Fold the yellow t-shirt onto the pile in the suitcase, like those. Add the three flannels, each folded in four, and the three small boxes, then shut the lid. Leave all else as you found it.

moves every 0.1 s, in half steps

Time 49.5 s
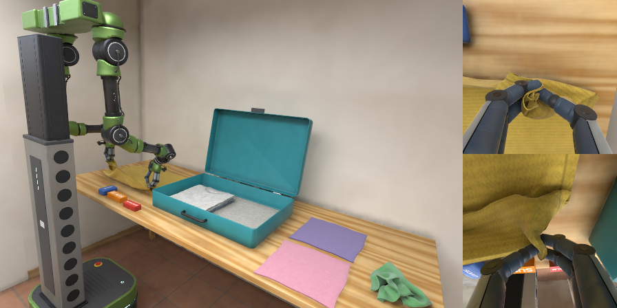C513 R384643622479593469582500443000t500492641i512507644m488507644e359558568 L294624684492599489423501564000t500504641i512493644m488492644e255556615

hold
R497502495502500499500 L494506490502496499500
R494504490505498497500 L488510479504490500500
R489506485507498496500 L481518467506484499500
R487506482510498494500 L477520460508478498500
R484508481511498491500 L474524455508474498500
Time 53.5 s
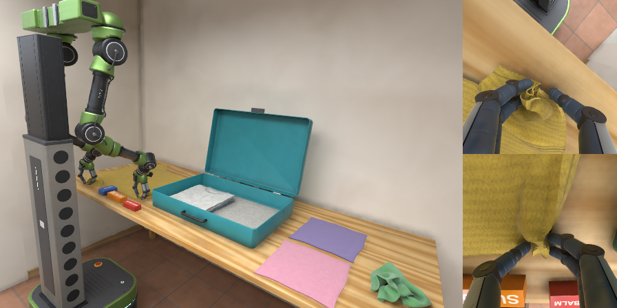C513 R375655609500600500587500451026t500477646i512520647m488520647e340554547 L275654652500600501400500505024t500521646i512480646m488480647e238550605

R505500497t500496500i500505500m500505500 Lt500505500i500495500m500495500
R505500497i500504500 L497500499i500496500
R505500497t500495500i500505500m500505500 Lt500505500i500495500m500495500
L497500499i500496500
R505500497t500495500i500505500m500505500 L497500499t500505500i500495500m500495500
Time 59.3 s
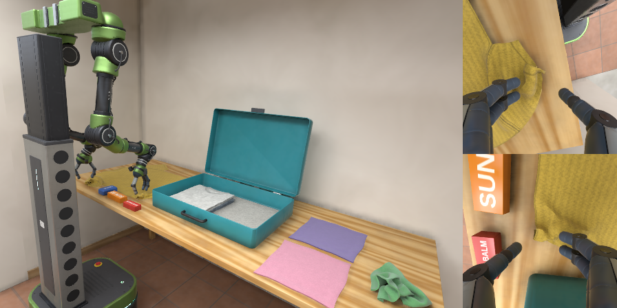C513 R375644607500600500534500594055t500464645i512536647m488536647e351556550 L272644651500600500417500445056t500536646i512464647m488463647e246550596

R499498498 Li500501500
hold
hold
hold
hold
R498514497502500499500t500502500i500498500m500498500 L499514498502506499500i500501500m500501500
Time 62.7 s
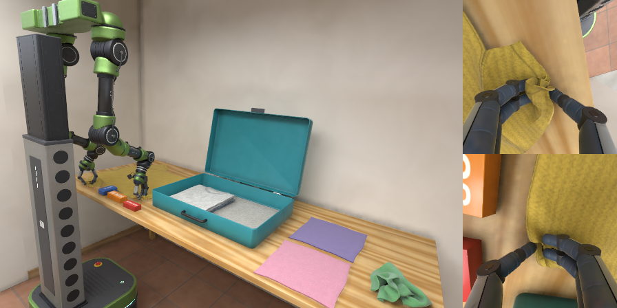C513 R375656609502600504525496597009t500486643i512513644m488511643e353557554 L275655653502600501414502449021t500520645i512482646m488483645e248552603

R502506508t500500501i500501501m500504502 L510508506t500484494i500510497m500509498
R502506508t500506499i500497500m500500501 L507506505t500479490i500515494m500513495
R502508508t500514494i500491497m500494498 L506504503t500482491i500515494m500513495
R502508508t500515493i500490497m500492498 L506504503t500485492i500514495m500513495
R500504504t500517491i500486495m500489496 Lt500484492i500514494m500513495
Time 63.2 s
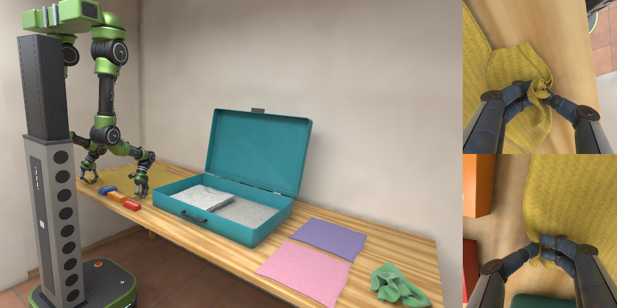C513 R376656610501600503525496597000t500492642i512509643m488508642e354557555 L277656654502600502414503449000t500506640i512491643m488491642e249553604

Ri500488496m500490497 L504502502i500514495
Rt500515492 Lt500485493i500513495m500512496
Rt500518490i500486494m500488495 Lt500483492i500515494m500514495
Rt500521488i500484493m500486494 L503502501t500481489i500517492m500516493
Rt500522487i500484492m500485493 Lt500480489m500516493
R500502500i500483492 Lt500480488i500518491m500517492
L500500500
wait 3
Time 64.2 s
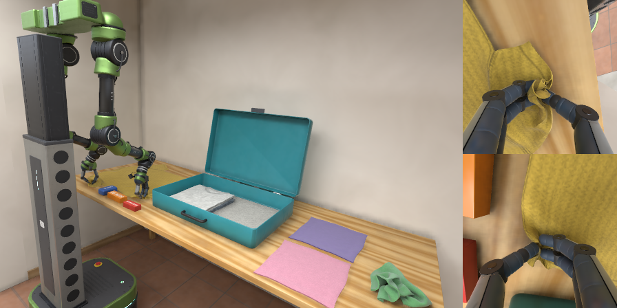C513 R376656611501600503525496597000t500492642i512507643m488507642e354557555 L278656655502600502414503449000t500506641i512491644m488492643e249553604

R501498502 L504492507502500499500
R505496504500502500500 L510484513503502498500
R508492507502506499500 L514474520505504497500
R510488508502508499500t500522487 L517466525505506497500
R512484509502510499500m500485493 L517462529507506496500
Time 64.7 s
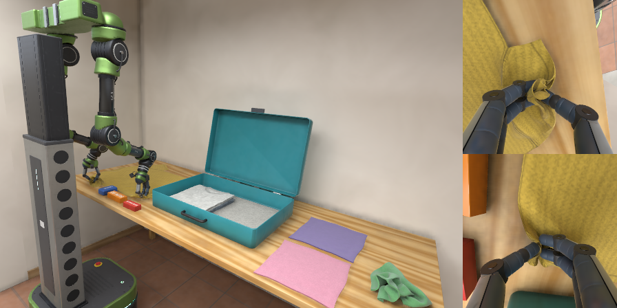C513 R377655612502600504528496596000t500492642i512507644m488507643e354557556 L280652658504600504413505451000t500505640i512491644m488492643e248553604

R512482509502510499500t500522487 L519458533508506498500
R513482511502512499500 L519456533510506497500
R513482511502512499500m500484493 L521456532510506497500
R513482511500512500500 L522456534509506495500
R513482511500510500500t500522487 L523458535509508495500
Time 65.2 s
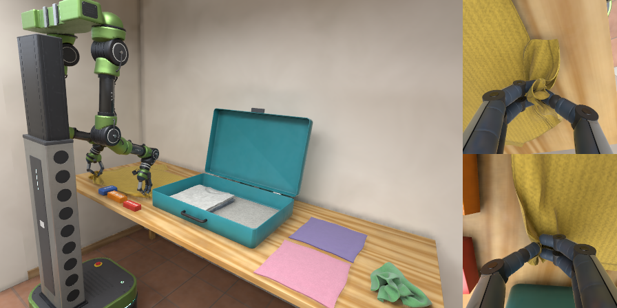C513 R380651614502600505535495593000t500493641i512507644m488506643e354557556 L284643665507599510411510455000t500505640i512491644m488492643e248553604

R514482513502512499500i500482491m500484492 L523458535510508497500
R514482515503514498500 L523460535510510497500
R514482515505514497500 L524460537510510497500
R515482517505514497500 L525462539510510497500
R515482517505516497500 L526464540510510497500
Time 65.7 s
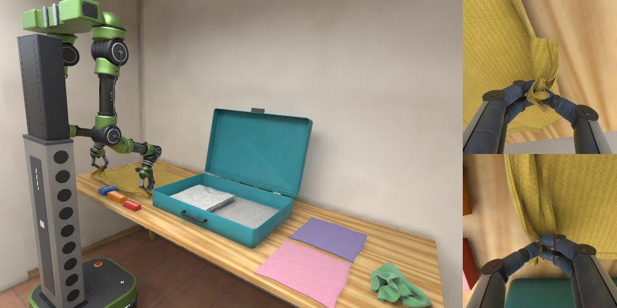C513 R383648617504600507543492590000t500493642i512507644m488506643e354557557 L289635672510598515409515462000t500505640i512491644m488492643e248553605

R515482517505516497500 L526464540511510496500
R513480518508516498500 L526464540511510496500
R513480518508516498500 L525464539511510496500
R513482518508516498500 L525470539510510497500
R513488518505516497500 L526476540510510497500
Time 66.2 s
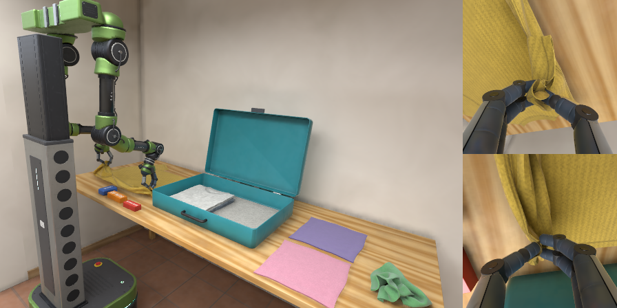C513 R385644621507599511553487584000t500493642i512507644m488506643e353557558 L294629680514597521407520469000t500505640i512491644m488492643e250554608

R514494520502516499500 L527488542504510500500
R517500520499518503500 L525502543499510503500
R515506521498518504500 L525516543494510506500
R514510520496518505500 L526524545492510507500
R514512520494518506500 L528528544492512510500
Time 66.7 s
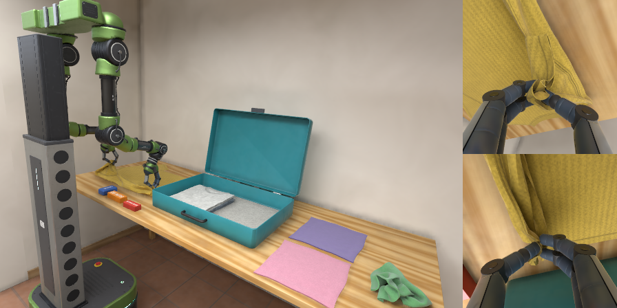C513 R388645625507599509562489577000t500493642i512507644m488506643e356558562 L300630689513597519405517476000t500505640i512491644m488492643e256556615

R513514518494518506500t500522487 L527530542492512510500
R514514520494520506500 L526532540492512510500
R514514520494520506500 L526534540491510508500
R514514520496518505500 L524536541491510508500
R513514518496518505500 L523536540489508509500
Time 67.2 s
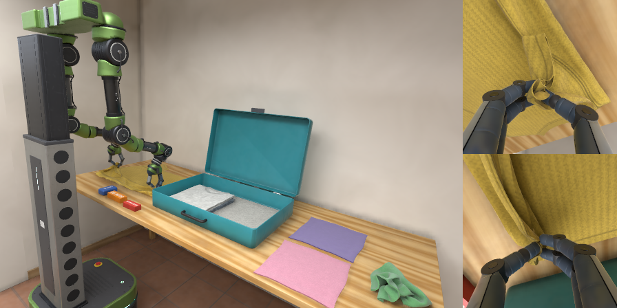C513 R391648629503600504572495569000t500493642i512508644m488506643e360558570 L305637697508599511402510482000t500505640i512491644m488492643e265558627

R512516516494516506500 L524536537489508509500
R511514515494516506500 L522534534487508510500
R508514514496514505500 L520532530489508509500
R507510512497510502500 L517528525492506507500
R504506507498506501500 L512518516
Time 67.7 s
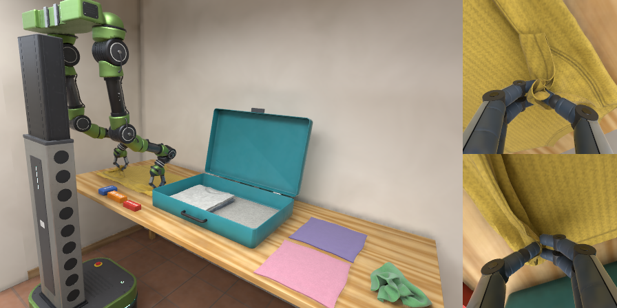C513 R393651632501600501578499562000t500493642i512508644m488506643e364557576 L309644703503600504401503486000t500505640i512491644m488492643e275557639

R502502503
hold
hold
hold
hold
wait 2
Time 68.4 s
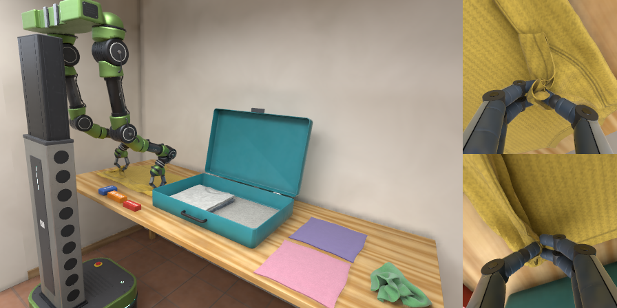C513 R393651632500600500579499561000t500493642i512508644m488506643e365557578 L309645704502600504401503487000t500505640i512491644m488492643e276557641

R501500502 L502500503498500501500
R502500503500502500500 L505502509
R507500508 L511504515498502501500
R510500513 L515506521498502501500
R514500515500502500500 L517508525498502501500
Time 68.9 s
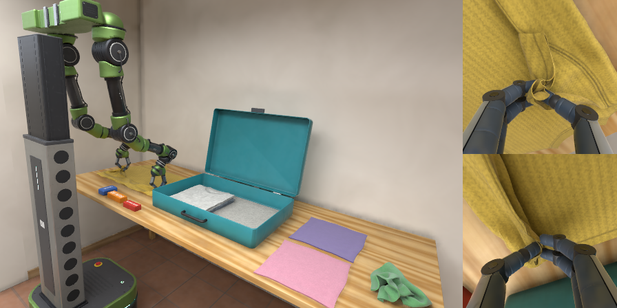C513 R394651633500600500579499561000t500493642i512508644m488506643e366557579 L311646706502600503401502487000t500505640i512491644m488492643e279556644

R514502515 L518508527498502501500
R513502514500504500500 L519508528498502501500
R512500516 L518508527498504501500
R512500516500504500500 L518510527
R511500515 L518508527498504501500
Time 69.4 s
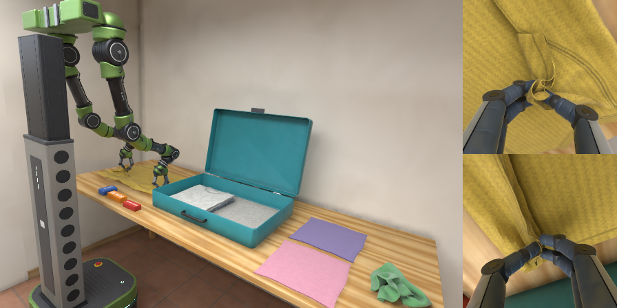C513 R397651637500600500581500559000t500493642i512508644m488506643e369556583 L315648712501600501401501489000t500505640i512491644m488492643e284554651

R510500513 L516506523
R509500511500502500500 L513504518
hold
hold
hold
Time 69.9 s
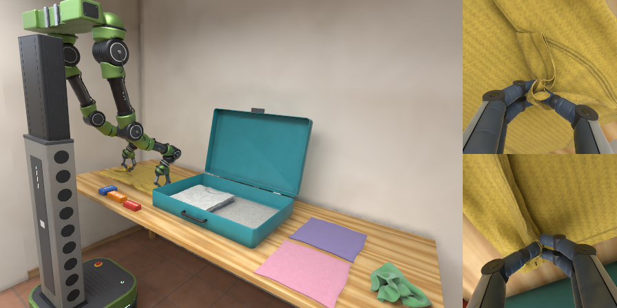C513 R399652639500600500581500558000t500493642i512508644m488506643e370555585 L317649715500600500400500490000t500505640i512491644m488492643e288551656

hold
hold
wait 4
Rt500521488i500483492m500485492
R502500499t500518490i500485493m500487494 L499500498t500483490i500516492m500515493
R503500501t500514494i500489496m500491496 L502500499t500487494i500513495m500512496
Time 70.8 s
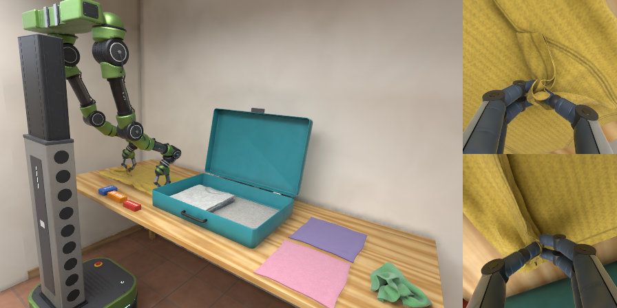C513 R399652639500600500581500558000t500493642i512508644m488506644e371555586 L317649715500600500400500490000t500505640i512491644m488492643e288551657

R505500504t500512495i500490497m500493497 L504502500t500488495i500511496m500510496
R505500504t500507497i500494498m500496498 L505502501t500493498i500508498m500506498
R506500503t500497501i500502500m500504501 L505502501t500505502i500498500m500497501
R506500503t500489503i500509501m500510502 L505500501t500513504i500492501m500491502
R506500503t500489503i500509502m500509502 L505500501i500492501m500491502
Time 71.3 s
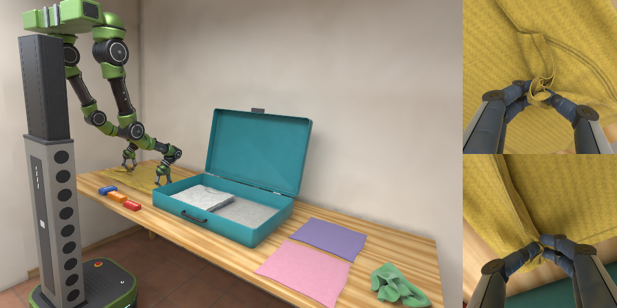C513 R400652640500600500581500558004t500490643i512511645m488511645e372555587 L318650715500600500400500490005t500511643i512488645m488489645e289551658

R505500504t500488502i500510502m500510502 L506500503500500500500t500513503i500489502m500489502
R505500504t500494501i500505501m500506501 L506502503t500506501i500494501m500494501
R505500504t500494500i500506500m500506500 L505502501t500507500i500493500m500493500
R506500503m500504500 L504502500t500503500i500497500m500496500
R506500503t500495500i500506500m500506500 L505500501t500506500i500494500m500494500
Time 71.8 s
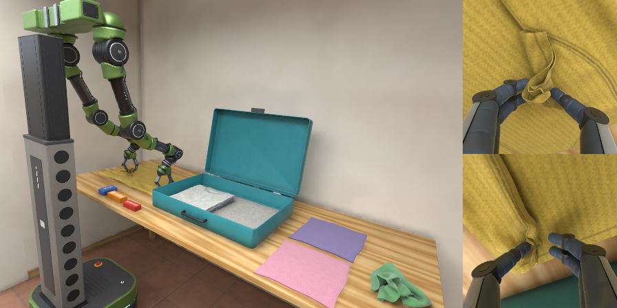C513 R401652641500600500581500558028t500477645i512522647m488521647e373554589 L320650716500600500400500490030t500524646i512477646m488477647e291549659

R506500503i500504500m500504500 L505500501t500504500i500496500m500496500
R505500504t500495500i500505500m500506500 L505500501t500506500i500494500m500494500
R505500504m500504500 L505502501t500503500m500497500
R506500506t500495500i500505500m500505500 L507502505t500506500i500494500m500494500
R508498509502500499500 L510502508502500499500t500503500i500496500m500496500
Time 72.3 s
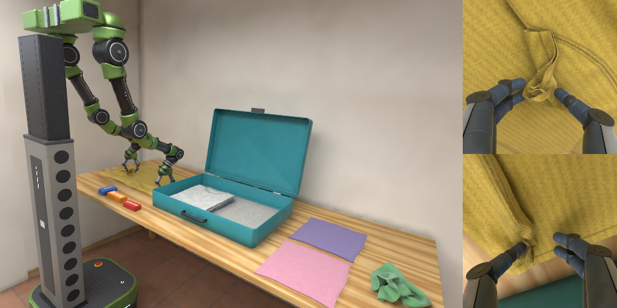C513 R403653642500600500581500558041t500471645i512528647m488529647e374553590 L321651717500600500400500490044t500531646i512470647m488470647e293548661

R511498515505500497500t500496500i500504500m500504500 L514498515507500496500t500505500i500495500m500495500
R513496518510500494500t500496500i500504500m500504500 L515498521514500492500
R516496523514500492500 L519496528518500487500t500504500i500497500m500497500
R517496525515500489500t500497500i500504500m500503500 L522496534521500485500t500504500i500497500m500496500
R519492528515500489500 L523494535523500484500i500497500
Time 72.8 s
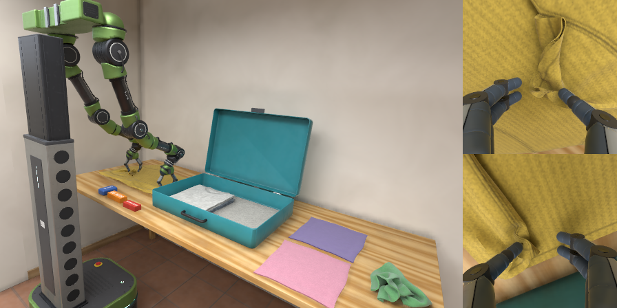C513 R406652646504600506581493558051t500465645i512533647m488534647e374553591 L325651722506599508401506490055t500537646i512465647m488465647e293548661

R519490528515500489500t500498500m500502500 L523492535523500484500i500497500m500497500
R519480528516504491500m500502500 L521484532520502486500t500501500
R516472528517510493500t500499500i500501500 L519474528519504489500
R512458525518518494500 L515460521517508493500
R511448523517524497500 L511450515514512496500
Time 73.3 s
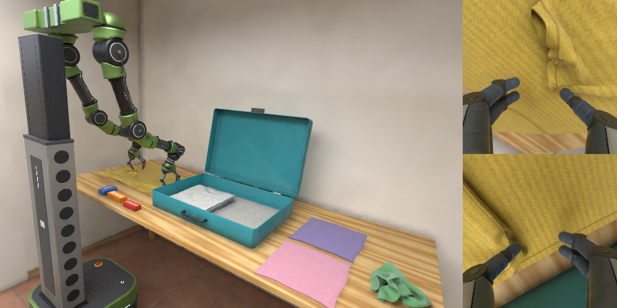C513 R409648652510598516583483553055t500463645i512536647m488536647e373554588 L329647728514597521402516494059t500539646i512462646m488462647e290550658

R509438520517528497500 L509440511511514498500
R509432520517530497500 L505434509511516498500
R507432519520530498500 L505434509509516499500
R508434521520530498500 L504438507509516499500
R506440518515526498500 L504442507509514499500
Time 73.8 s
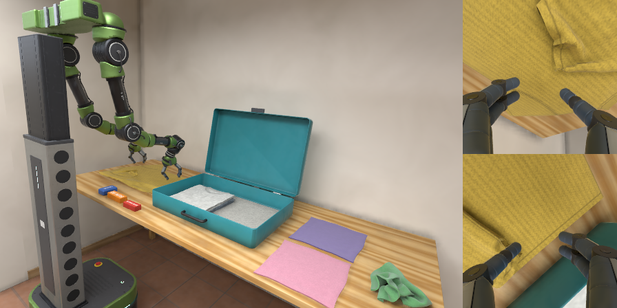C513 R411636657516596525591476534055t500463645i512536647m488536647e369556581 L331635731518595526402517505059t500539646i512462646m488462647e285553652

R505448516512522497500 L505452504
R503464510 L502466503504506500500
hold
R498492501503502501500
hold
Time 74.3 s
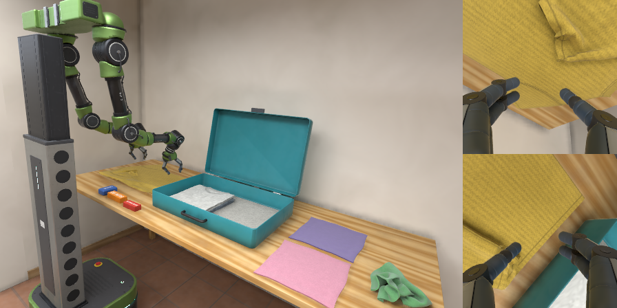C513 R412629659520594528594473523055t500463645i512536647m488536647e367557579 L331629732519594528402517510059t500539646i512462646m488462647e284554649

R499498498 L499498498
hold
hold
L499498498
hold
R499498498
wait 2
R500494504502494496500t500505500i500495500m500495500 L503496498499504498500t500492500i500508500m500509500
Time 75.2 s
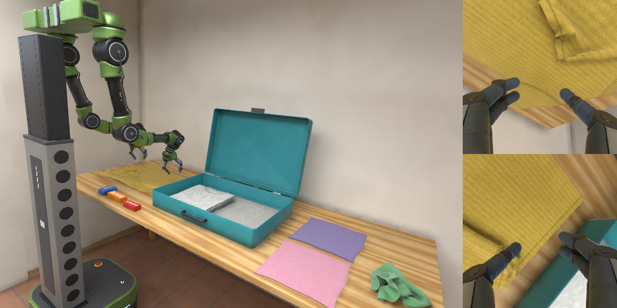C513 R412629659519594529594474523055t500464645i512536647m488536647e367557579 L331629732519594528402517510059t500538646i512462647m488462647e284554649

R504490511507486492500 L506494499497510499500t500497500i500502500m500503500
R509486520511474487500t500505500i500495500m500495500 L511492498495518499500t500486497i500511498m500511498
R511484526515466482500t500501500i500499500m500499500 L513492499495522499500t500495500i500505500m500505500
R513482530517460481500t500507499i500494499m500494499 L515492498492526498500t500496500i500504500m500505500
R512482532518458480500t500503500i500497500m500497500 L518490499492528498500t500501501i500500501m500500501
